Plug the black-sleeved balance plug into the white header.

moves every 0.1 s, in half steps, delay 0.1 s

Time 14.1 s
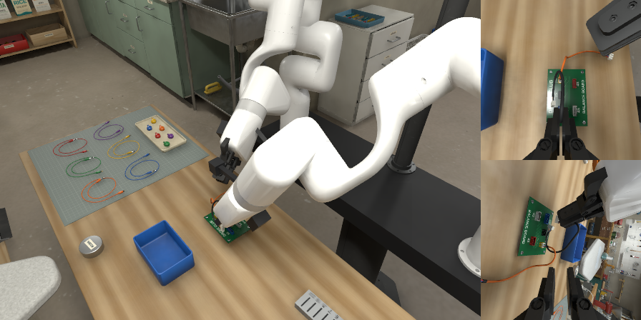C539 R486635400458553426474415454015e542544499 L491643375470587539579499562003e607554372

L504502505
L509506511
L515510519
L518512519
L517510515502500499500
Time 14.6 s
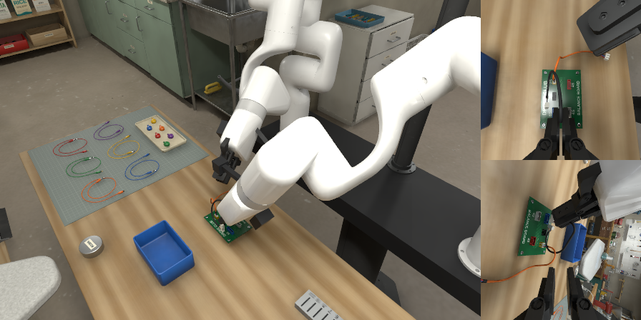C539 R486635400458553426474415454015e542544499 L493645377470587539579499562003e608553372

L511508511
hold
hold
L501500502
hold
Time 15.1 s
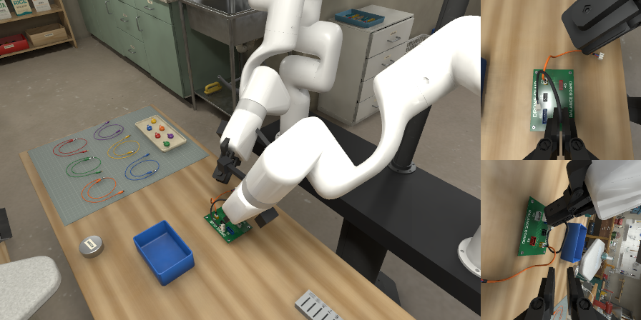C539 R486635400458553426474415454015e542544499 L495646379470587540578499562003e609553373

hold
hold
hold
hold
hold
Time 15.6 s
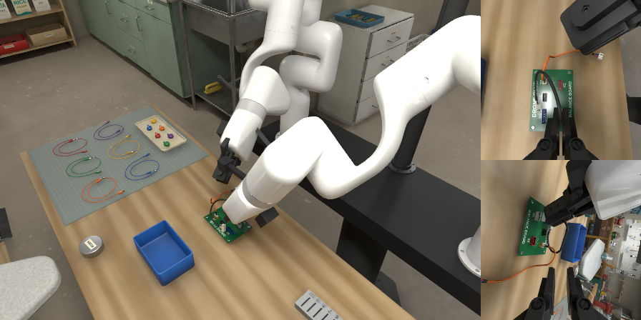C539 R486635400458553426474415454015e542544499 L495646379470587540579498562003e609553373

hold
hold
hold
hold
L500504500500498500500
